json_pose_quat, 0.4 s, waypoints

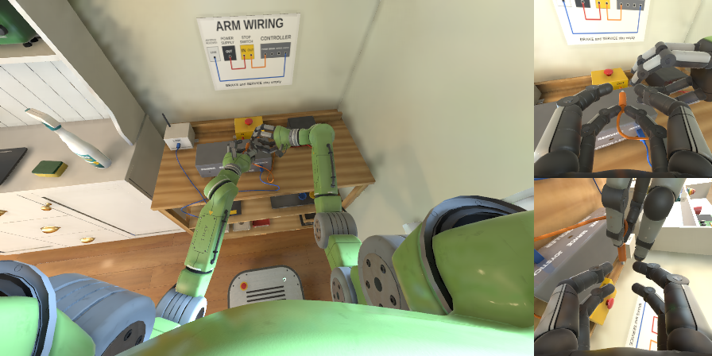R 619 -41 198, 41 83 -37, 13 35 93, 27, tips 18 -21 146, 18 22 146, -18 21 147, -18 -21 147. L 583 7 203, 90 -31 -29, -32 -95 1, 29, tips 18 22 146, 18 -22 147, -18 -9 147, -18 9 147. Base. Camera 102 -10 727, 53 -7 -85, -14 -99 0
{"right": {"position": [0.619, -0.041, 0.198], "rotation": [0.137, 0.172, 0.811, 0.543], "gripper": 0.027, "thumb": [0.018, -0.021, 0.146], "index": [0.018, 0.022, 0.146], "middle": [-0.018, 0.021, 0.147], "ring": [-0.018, -0.021, 0.147]}, "left": {"position": [0.583, 0.007, 0.203], "rotation": [0.101, 0.793, -0.130, 0.586], "gripper": 0.029, "thumb": [0.018, 0.022, 0.146], "index": [0.018, -0.022, 0.147], "middle": [-0.018, -0.009, 0.147], "ring": [-0.018, 0.009, 0.147]}, "base": [0.000, 0.000, 0.000]}

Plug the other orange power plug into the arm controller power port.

{"right": {"position": [0.615, -0.074, 0.238], "rotation": [0.136, 0.172, 0.811, 0.543], "thumb": [0.018, -0.022, 0.146], "index": [0.018, 0.022, 0.147], "middle": [-0.018, 0.020, 0.146], "ring": [-0.018, -0.020, 0.146]}, "left": {"position": [0.555, 0.077, 0.166], "rotation": [0.062, 0.806, -0.082, 0.582], "index": [0.018, -0.022, 0.146], "middle": [-0.018, 0.000, 0.144], "ring": [-0.018, 0.000, 0.143]}, "base": [0.000, 0.001, 0.000]}
